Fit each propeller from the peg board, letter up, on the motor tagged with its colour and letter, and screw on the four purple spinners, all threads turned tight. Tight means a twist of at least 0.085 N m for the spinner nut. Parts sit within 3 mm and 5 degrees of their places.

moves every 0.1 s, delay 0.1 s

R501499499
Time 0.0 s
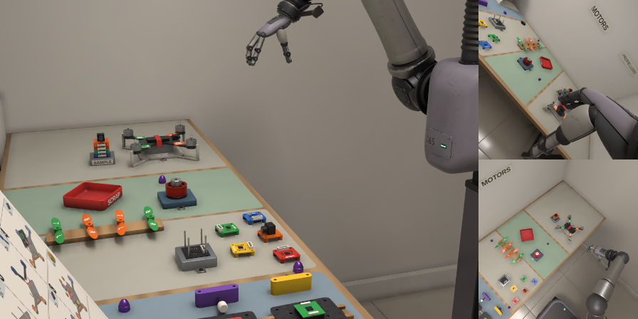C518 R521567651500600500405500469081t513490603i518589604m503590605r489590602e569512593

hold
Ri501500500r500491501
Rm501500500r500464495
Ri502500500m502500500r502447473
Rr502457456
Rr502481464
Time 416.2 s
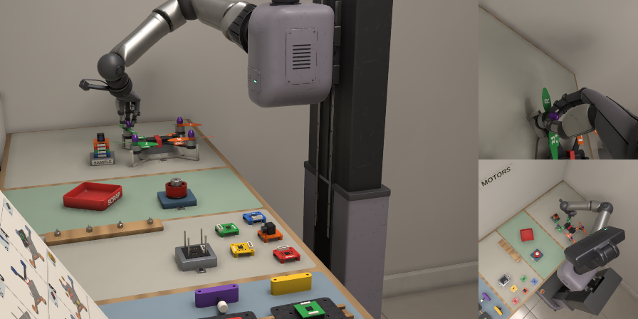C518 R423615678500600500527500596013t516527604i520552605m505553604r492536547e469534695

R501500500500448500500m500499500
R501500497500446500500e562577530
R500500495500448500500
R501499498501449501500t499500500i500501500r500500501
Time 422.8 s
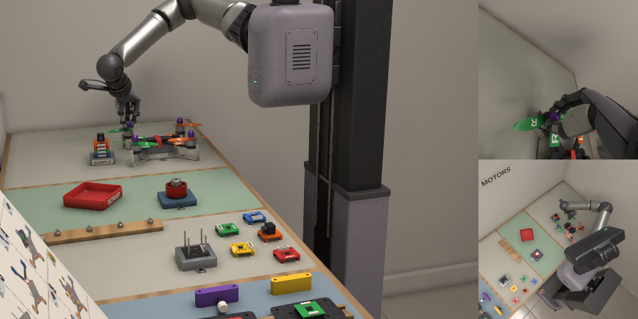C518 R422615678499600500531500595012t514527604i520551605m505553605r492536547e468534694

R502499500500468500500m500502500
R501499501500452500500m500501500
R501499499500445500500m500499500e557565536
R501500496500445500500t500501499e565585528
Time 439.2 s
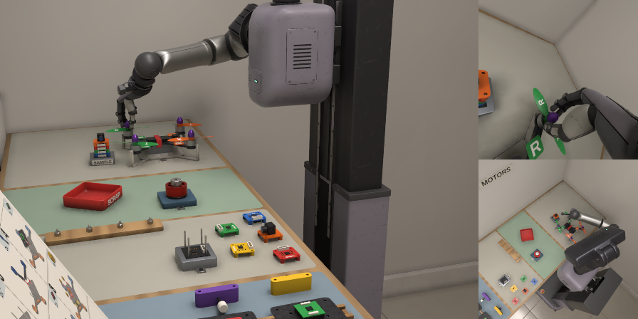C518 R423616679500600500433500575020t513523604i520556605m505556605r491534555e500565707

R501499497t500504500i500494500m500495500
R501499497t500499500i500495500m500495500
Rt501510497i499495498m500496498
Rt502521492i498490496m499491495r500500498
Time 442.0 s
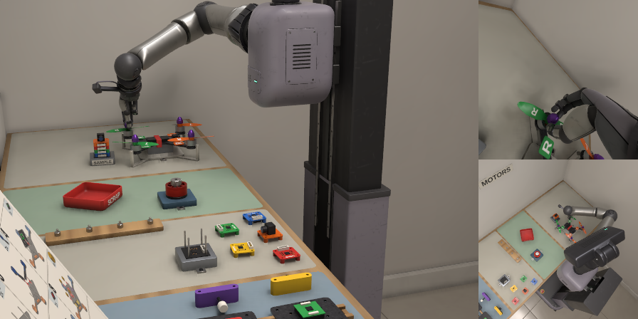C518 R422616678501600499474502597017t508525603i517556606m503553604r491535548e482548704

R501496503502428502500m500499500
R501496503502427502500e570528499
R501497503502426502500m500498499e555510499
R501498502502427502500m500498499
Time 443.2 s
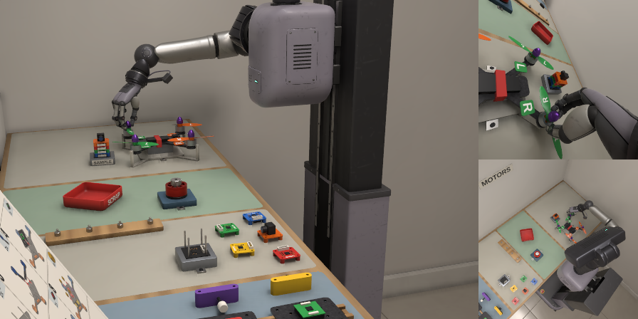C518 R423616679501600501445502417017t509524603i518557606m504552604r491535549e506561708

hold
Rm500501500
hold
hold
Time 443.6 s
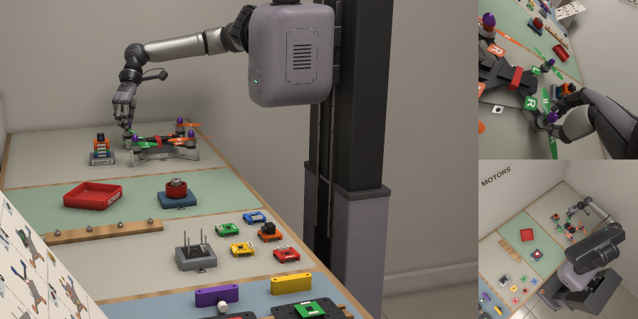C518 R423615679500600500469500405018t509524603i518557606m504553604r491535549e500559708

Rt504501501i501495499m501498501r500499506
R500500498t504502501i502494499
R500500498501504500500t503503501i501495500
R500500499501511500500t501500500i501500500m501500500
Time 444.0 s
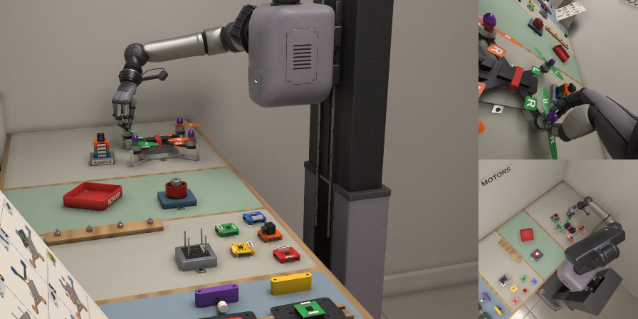C518 R423615679500600500469500405014t512525604i520552605m505552605r491534554e500559708

R501500499501531499500t501504499i499499499m500498499
R501500499500552500500t501507498i499498499m500497498r500500497
R501499499500564500500e541508500
R501499499500567501500t501507498i500496499m500496498e537507499
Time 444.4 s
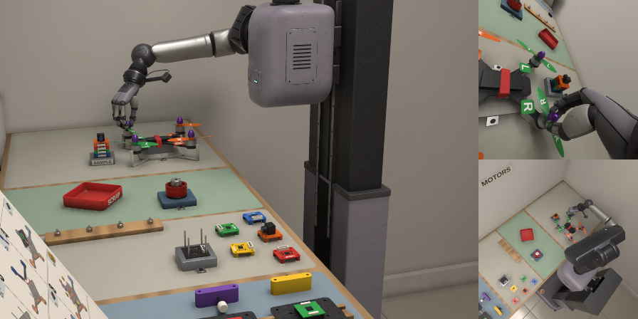C518 R423616679501600501438502422012t512527604i520552605m505551605r491534553e505561708

R500498499499566502500t501507498m500494498r500500498e527509497
R499498499499565502500t502508498i499495499m500493498r500500498
R499498499500566502500m500492498r500500498e503513497
R499498499500570502500t503507498r500501498
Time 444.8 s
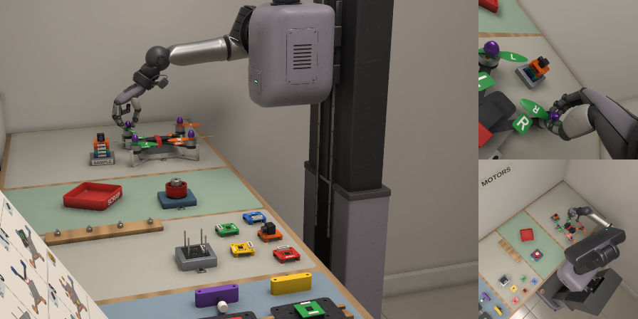C518 R423616679502600501402502481011t511528603i520551605m506553605r491534551e515563708

R499499499500576502500m499492497r500501498
R499499499501580502500t504507498r500501498
R499499499501581502500m499491496r500501498
R500499501502582501500i500498499m500492497
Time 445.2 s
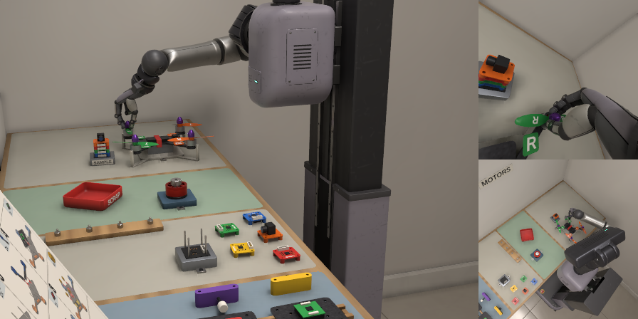C518 R423616678502600498418502557010t513529603i520549605m505554606r491535548e507565707

R502498503503582500500r500501499
R504497505503583499500t500505499i500501500
R503496504504579499500t499503499m499489495
R503496501503559499500t498505499i499499500m499487495
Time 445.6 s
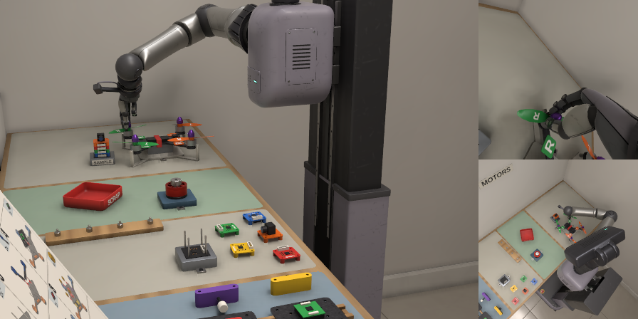C518 R422616678500600498490502599010t514529604i520550604m506553606r491536547e481547703

R502496499502535500500t499508497m499491496
Rt500508498m499494498
hold
hold
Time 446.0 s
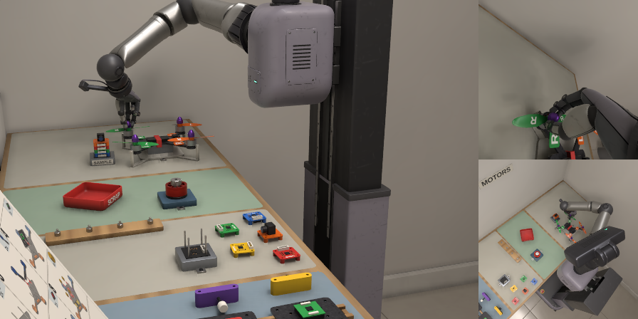C518 R423616679500600500530500595012t512527604i519550605m505551605r491536547e469537696

Rt501510497i500497499
Rt501507498i500498499m500495498
Rt500502500i500499500m500498500
R501499499500499500500t500499500i499501500m500501500
R501499499500494500500t500498500i499502500m500502500
R501499499500487500500t500497500i500503500m500503500
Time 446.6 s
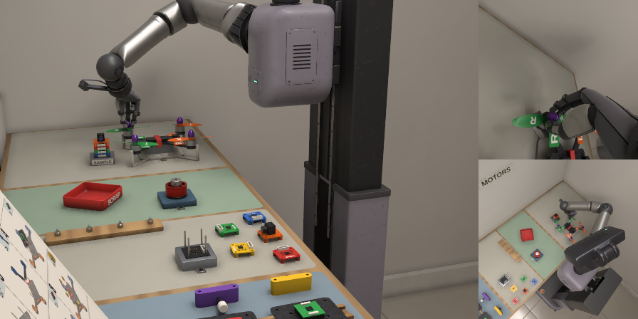C518 R423615679500600500530500595014t512526604i520552605m505552606r491536547e469537695

R501500500500472500500i500502500m500502500
R501500500500459500500t500499500
R501500499500449500500i500501500m500501500r500499504
R501500498500444500500e560564528
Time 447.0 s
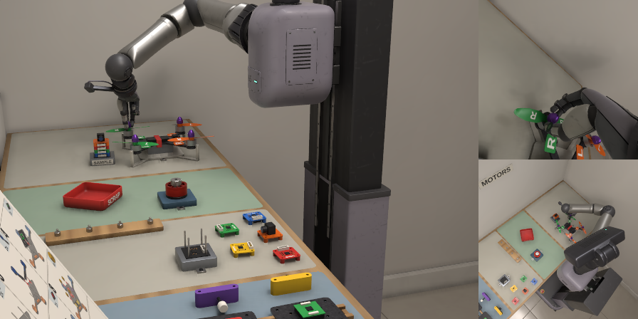C518 R423616679500600500500500600018t512524604i519554605m505555606r491536547e473539699

R501501496500443501500r500499504
R501500498501446501500r500499504
R501498501502460501500
Rm501500499
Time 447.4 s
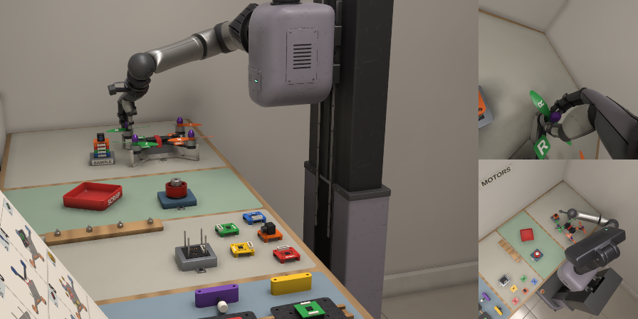C518 R423616678501600498444502583019t512524604i520555605m505556606r491535553e492559706

Rr500499501
Rt500499500i500501500r500499501
Rr500500501
hold
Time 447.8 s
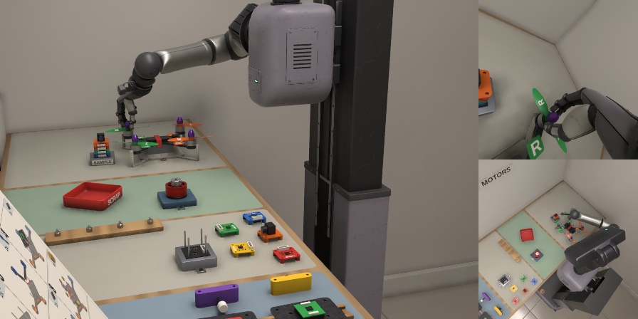C518 R423616679500600500433500574020t512523604i520556605m506555605r491534555e499564707

Rr500500501
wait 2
Rt500505500i500495500m500496500
R500499498
Rt500505500i500495500m500496500
R501499497t501500500i500499500m500495500
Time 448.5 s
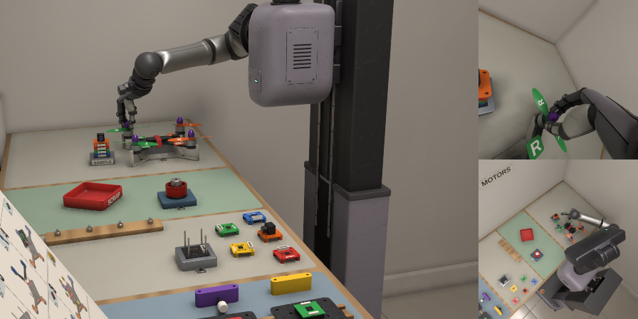C518 R423616679500600500433500574014t512526605i520553606m506553605r491534555e499564707

Rt501505498i500497499m499498499
R501499498500503500500t502516495i499492497m499493497r500500498
R500500497499518500500t503525490i498487495m499488494
R499500496499536500500t503525489i497486495m499487494r500500497
R499499498500551500500t504524489i497485494m499486493
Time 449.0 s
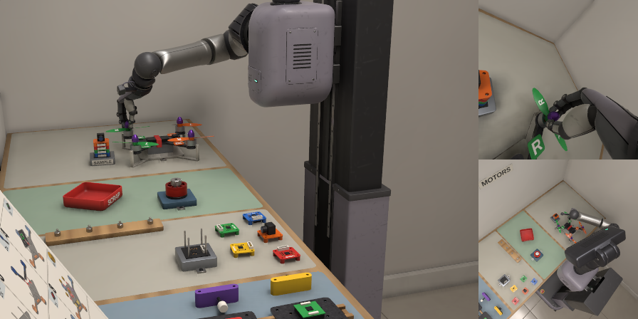C518 R423616678500600500437500577010t512529604i520552605m505551605r491534554e498563707

R499498500501560500500i497484494r500500498e425421475
R499498501502562500500t508522490m501484492r500500498
R500498500502548500500i497487495r500500498
R500498498501529501500t509524489m501488494r500500498
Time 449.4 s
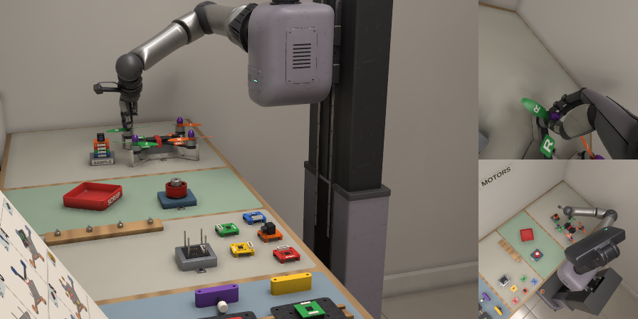C518 R423616678501600499489501599007t508530603i520550605m503550604r491534551e477542701

R500498498
Rt513524489r500501498
hold
Rt514524489i498486494r500501498
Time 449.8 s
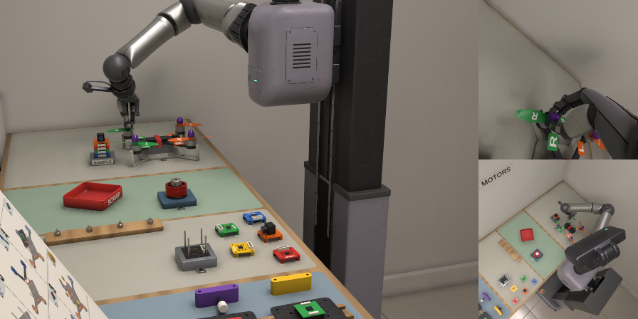C518 R422616678500600500513500599007t506531603i520550605m504551605r491534549e471537697

Rt511519492i498488495m500489495
R499499499t504507498i499495498m500497498r500500501
R498499500t498499500i499500500m500503501
R498499501t498498500i499501500m500504501
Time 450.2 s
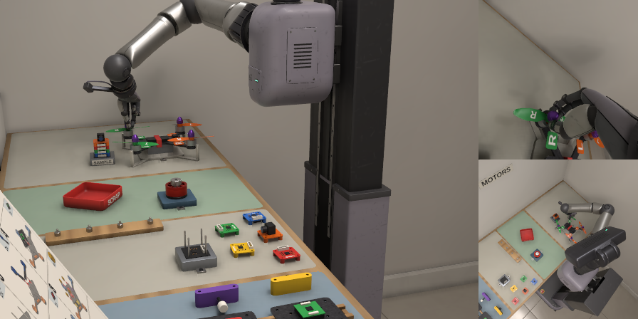C518 R423616678500600500514500599007t508531603i520552606m504548604r491535548e471537697

R499499501500499500500t499497500i499502500m500505501
R500499501500494500500t500497500i499503500m500504500
R501499500500487500500t501497500
R501499500500472500500m500500499
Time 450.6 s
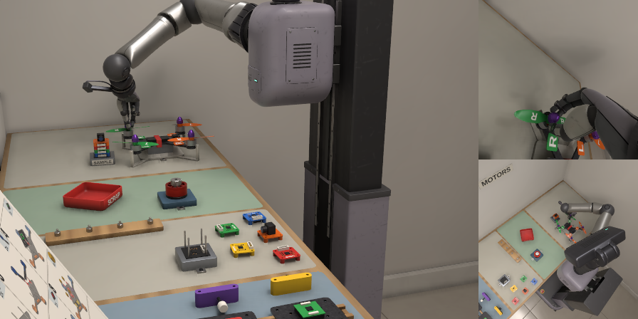C518 R422616679500600500513500599015t505527603i519554606m504554605r491535549e471538697

R501500499500457500500m500499500
R501500497499443500500t502499500r500499501e567573528
R501500497500436500500
R502498500502448501500t503499500i501500499m501501500r500499502
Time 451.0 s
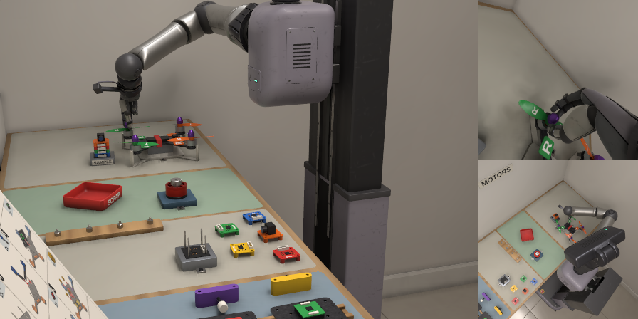C518 R422616678500600499474502596018t507525603i519556606m504554605r491535549e482548704

R501497503503467502500t502499501i501500500m501500500r500500502
Rr500500502
Rt502500501r500500503
Rt503500500r500500503
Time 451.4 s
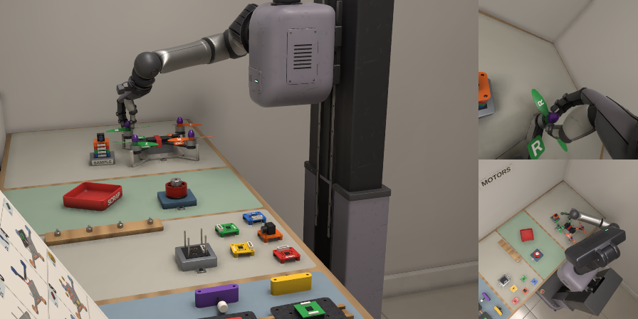C518 R423616679500600500434500575019t509523604i520556606m505555605r491534552e499564707

hold
Rm500501500r500500502
R501499499
hold
hold
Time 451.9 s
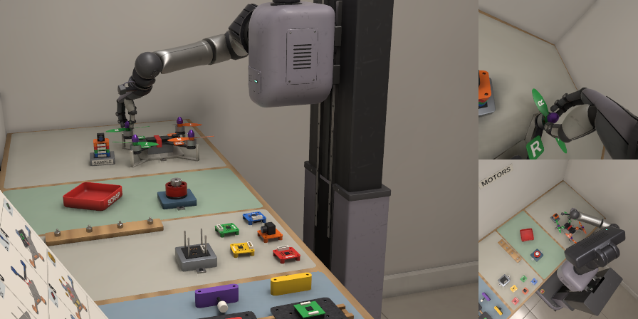C518 R423616679500600500433500574020t512524604i520556606m505556605r491534555e500564707

Ri500497499m500499500
R501499498t501504500i500494499m500495500
Ri500494500
R501499497m500495500
Rt500498501i500501500m500495500
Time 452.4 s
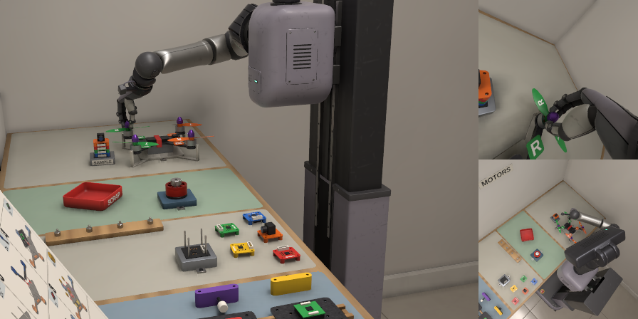C518 R423616679500600500433500574013t512526604i520552606m505552605r491534555e500564707

R501500498500503499500t501509498i499494498m500495498r500500499
R500500497500519499500t502520493i498488496m500490495r500500497
R500501496499538499500t504528487i497484494m500486492
R499499498500554500500i497484493
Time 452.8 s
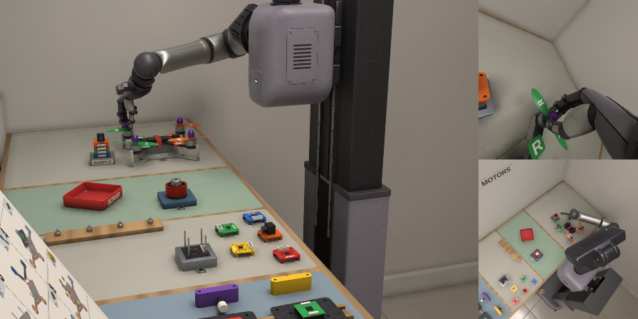C518 R423616678500600500440501580009t511529604i520551606m505551605r491534554e498563707

R499498500501564500500t506524488m499485492r500500498e423421472
R499498500502563500500t508523489m498483491r500500498
R500498499502546500500t508523489i497487495m498484492r500500498
Rt510517494i498492497m498488495r500500498
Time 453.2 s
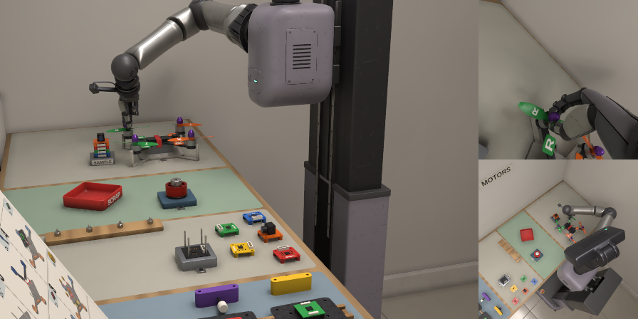C518 R422616678500600500500500600008t507530603i520549604m507552605r491534551e476542701

Rt512518493i498492497m497486494r500501498
Rt514521490i497490496m497484492r500501498
Rt514524488i497488495r500501498
Rt514524488
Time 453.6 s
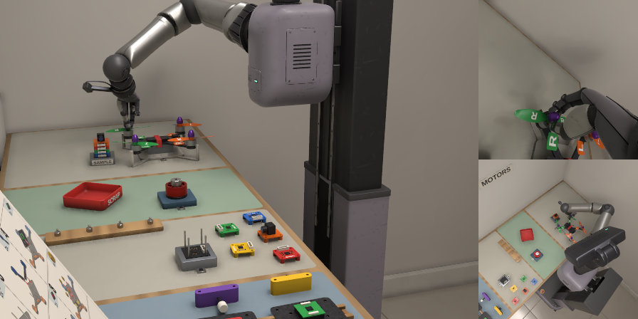C518 R423616678500600500514500599007t507530603i521549605m506551605r491535549e471538697

Rt510516494i497491497m498490495
Rt502504499i498498499m499497499r500500501
R500499500t500499500i499501500m500501500
R501499501t500497500i500502500m501502500
R502499501500499500500t501496500i500503500m501503500
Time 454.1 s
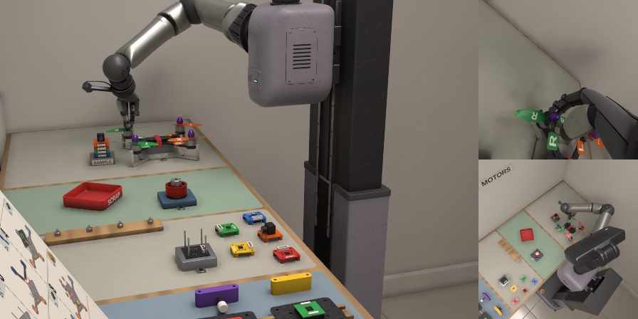C518 R422616678500600500514500599011t506529603i521551605m506553605r491535549e471538697

R501499501500493500500i500503500
R501499500500483500500m500501500
R501499500500466500500
R501500498500450500500e553557528
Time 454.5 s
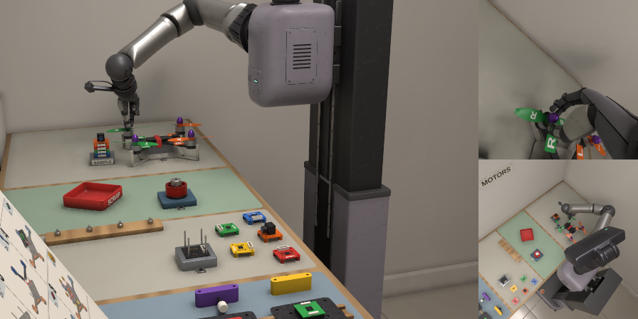C518 R423616679500600500504500600017t507525603i521554605m506556605r491535549e473539698

R501501497500439500500
R501499499501439501500
R501497502502455501500t502499501i499501500r500499503
hold
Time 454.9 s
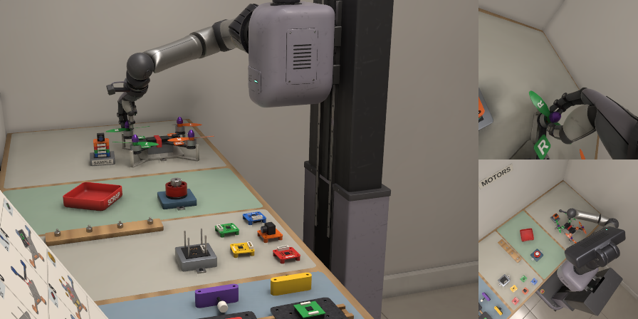C518 R423616678501600499441502580017t507525603i521554605m506556605r491535549e496562707

R500498501502489501500t503499501r500499503
Rt503499501m499500500r500500503
Rt503499501r500500503
hold
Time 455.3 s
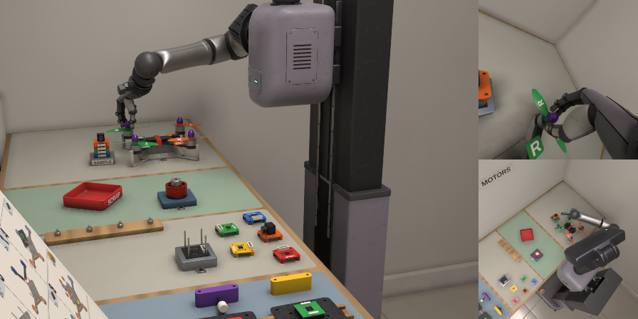C518 R423615679500600500433500574019t510524604i520555605m506556605r491534553e499564707

Rr500500502
Rt501500500
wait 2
Rt500505500i499495500m500495500
R501500498
Rt500505500i500495500m500495500
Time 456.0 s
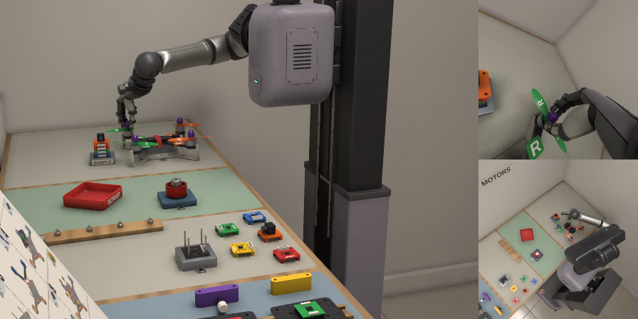C518 R423616679500600500433500574015t512525605i520553605m505553605r491534556e500564707

R501500497t501502500i500499500m500499500
Rt502513496i499493498m500494497r500500499
R501500498500503500500t503525490i498487495m499488494r500500497
R500500497499520499500t504531484i497483492m499484491
R499500497499539499500t504526487i497485493m499486493
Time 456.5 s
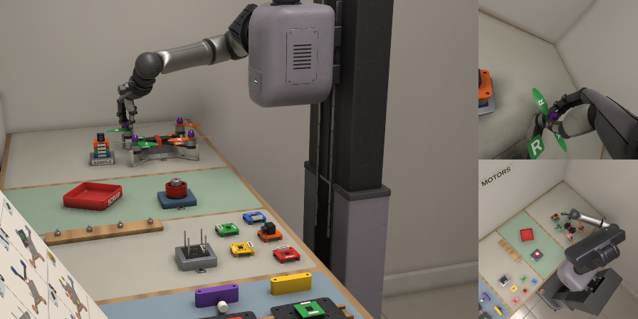C518 R423616678500600500434500575010t512529604i521551606m505551605r491534554e499564707

R498499499500556500500t504520491i496487495m500489495r500500498e426427483
R498498500502567500500t506522489i496486494m500486493r500500498e421418471
R499498500503562500500t509526487i496484493m500482491r500500498
R499498498502544500500t511528486m498484492r500500498
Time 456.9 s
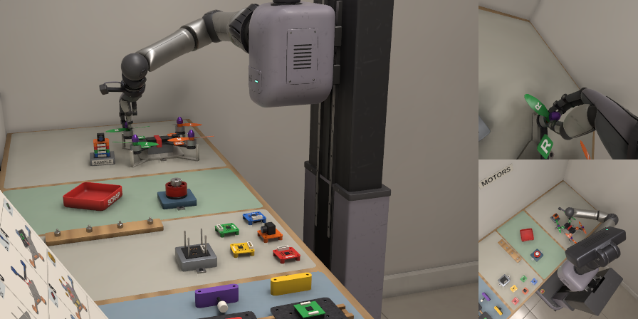C518 R423616678501600498476502597008t507530603i520550605m506552605r491534551e481547704

Rt514528486m498487493r500501498
Rt515526487i496481492m500491496r500501498
Ri496479490m501496499r500501498
Rt515523488i493479491m501494497r500501498
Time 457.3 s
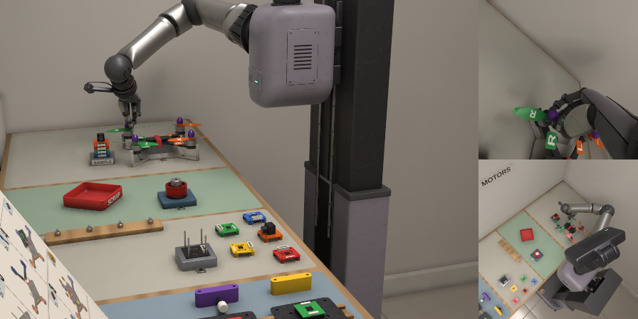C518 R424616678501600500513500599000t505535601i523551605m503541601r491535549e471538697

Rt515521490i491482493m501495498
R496495499t516515494i494484494m500498499r500501499
R495490499t515512496i493485494m500499500
R495485499t513508498i494487495m500502501
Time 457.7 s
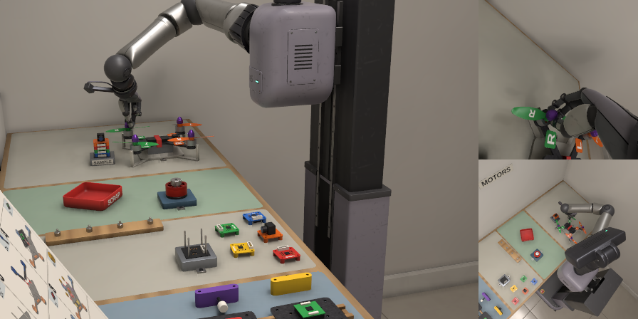C518 R424616678501600500514500599000t507535602i524551606m505540602r491536547e471538697

R495479499t511505499i496490497m500503502
R495478498t510504499i498492497m500504501
Rt503502499i500496499m500504501
Rt498495502i501502501m501504502r500498507
